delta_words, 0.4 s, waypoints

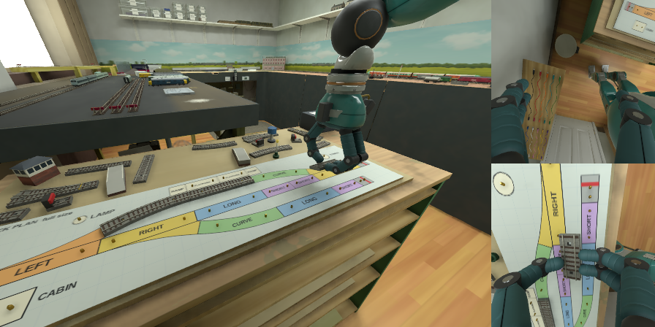R 170 191 323, 1 100 -3, 43 -3 -90, 19, tips 0 -21 130, 12 15 130, -12 15 130. L -388 -89 -228, 0 100 0, 79 0 61, 126, tips 0 75 145, 12 -74 147, -12 -74 147. Base. Head -43 30. Camera 253, 0 49 87, 100 0 0

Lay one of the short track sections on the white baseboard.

R right 14 down 4 near 4 tipaway 4 tipleft 1 close 15t500510494i500494498m500495498 L right 0 B500500500 E501500
